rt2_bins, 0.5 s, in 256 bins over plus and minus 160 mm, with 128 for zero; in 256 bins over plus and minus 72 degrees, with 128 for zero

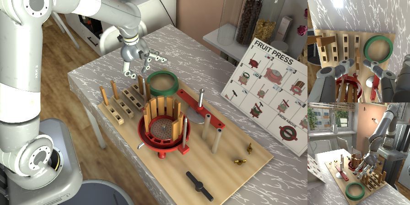R 513 294 169, 9 2 -100, 97 21 9, 25, tips 0 -25 176, 30 125 157, 0 23 178, -30 125 157. Camera 265 -472 899, 24 60 -76, 90 -42 -5

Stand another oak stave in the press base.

0 129 128 106 128 128 128 235 128 133 128 128 128 128 128 122 128 128 128 128
